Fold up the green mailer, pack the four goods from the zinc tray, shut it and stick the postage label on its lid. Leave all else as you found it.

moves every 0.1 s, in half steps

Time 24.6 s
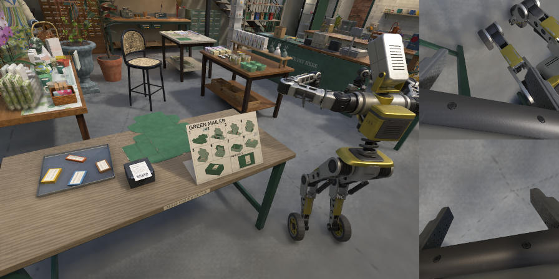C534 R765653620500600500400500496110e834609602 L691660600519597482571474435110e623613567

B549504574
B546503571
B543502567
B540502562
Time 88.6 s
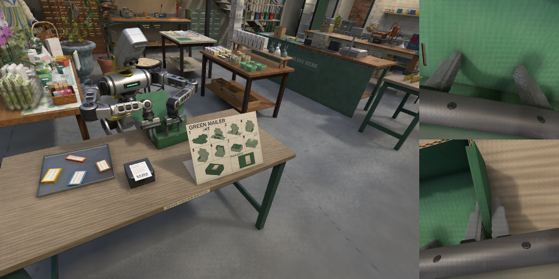C534 R431694523522592468418499442008e357642503 L455701557497600504419500441075e481644622

R506534501
R506544501502500501509
R505550503
R504550502504498502509
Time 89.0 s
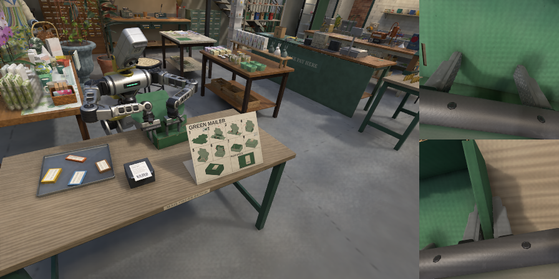C534 R431698523521592469418499442011e358644503 L455701557498600504419500441075e481644622

R504554502
R504550500
hold
hold
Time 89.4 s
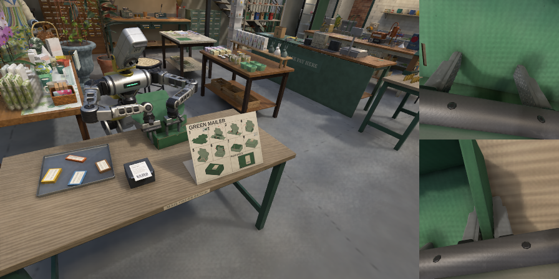C534 R431699523519594472418499442012e358644503 L455701557498600503419500441075e481644622

hold
hold
hold
hold
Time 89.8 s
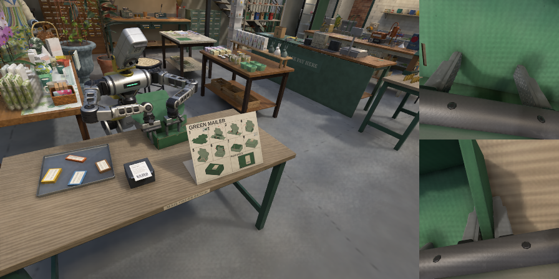C534 R431699523519594472418500442012e358644503 L455701557498600503419500441075e481644622

hold
hold
hold
hold
